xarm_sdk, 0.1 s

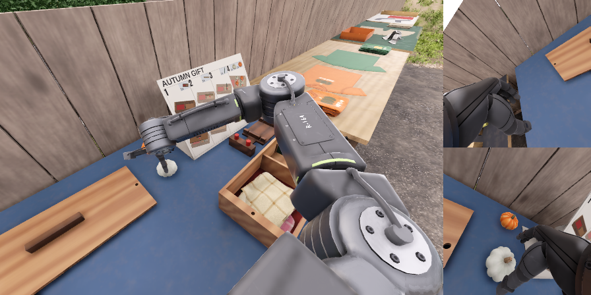R 555 -175 68, 3 -2 -100, 93 -37 4, 81, tips 12 -10 103, 20 89 104, 5 89 105, -9 34 55, -18 32 50. L 282 458 191, 0 0 -100, -92 -40 0, 44, tips 13 -11 105, 17 -67 105, 3 -68 105, -11 -68 102, -24 -70 92. Base. Head -40 43. Camera 115 -53 506, 56 -47 -68, -64 -76 0
right.set_servo_cartesian([554.7, -175.2, 68.2, 177.9, 0.2, 68.5])
right.set_gripper_position(850)
right.move_thumb(12.3, -10.4, 103.2)
right.move_index(20.1, 88.7, 104.4)
right.move_middle(5.3, 89.3, 105.4)
right.move_ring(-8.7, 34.1, 55.1)
right.move_little(-18.2, 32.5, 49.8)
left.set_servo_cartesian([282.3, 458.4, 191.5, 180.0, 0.1, -66.7])
left.set_gripper_position(467)
left.move_thumb(12.7, -10.8, 104.5)
left.move_index(17.5, -67.4, 105.4)
left.move_middle(3.0, -68.1, 105.2)
left.move_ring(-10.7, -68.0, 102.0)
left.move_little(-23.6, -69.9, 92.1)
base.move(0.0, 0.0, 0.0)
head.move(-40.2, 42.9)

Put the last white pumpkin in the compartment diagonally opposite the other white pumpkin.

right.set_servo_cartesian([553.0, -176.2, 68.7, 177.9, 0.2, 68.5])
right.move_thumb(12.4, -10.5, 103.5)
right.move_index(20.1, 88.7, 104.8)
right.move_middle(5.3, 89.5, 105.4)
right.move_ring(-8.7, 34.0, 54.6)
right.move_little(-17.9, 32.4, 49.8)
left.set_servo_cartesian([282.5, 458.6, 191.3, 180.0, 0.1, -66.7])
left.set_gripper_position(470)
left.move_thumb(12.8, -10.6, 104.5)
left.move_index(17.4, -67.2, 105.4)
left.move_middle(3.0, -67.8, 105.2)
left.move_ring(-10.7, -68.1, 102.0)
left.move_little(-23.5, -69.9, 92.1)
base.move(-0.1, -0.1, 0.0)
